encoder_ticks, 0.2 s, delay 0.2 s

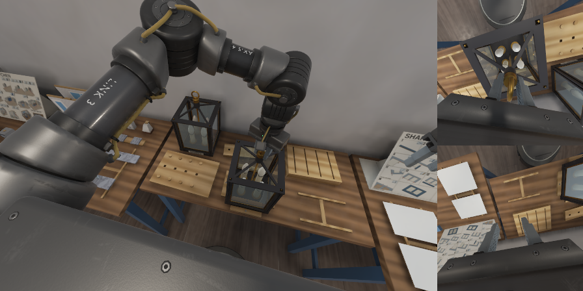R joints 130 54 -133 100 -77 20 -52, 491 -469 382, 0 0 -100, -1 100 0, 48. L joints 105 -8 -107 89 -71 16 158, 477 -45 308, 0 0 -100, 48 88 0, 27. Torso joints 930. Base. Head 14 52. Camera 123 18 769, 60 15 -79, 25 -97 0
3525,2664,529,3180,1172,2276,1461,48,3247,1962,829,3055,1238,2225,3843,27,930,0,0,2048,2210,2639

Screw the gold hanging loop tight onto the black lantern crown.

3525,2663,529,3178,1171,2277,1459,48,3295,1949,756,3071,1329,2269,3317,17,929,0,0,2048,2210,2639
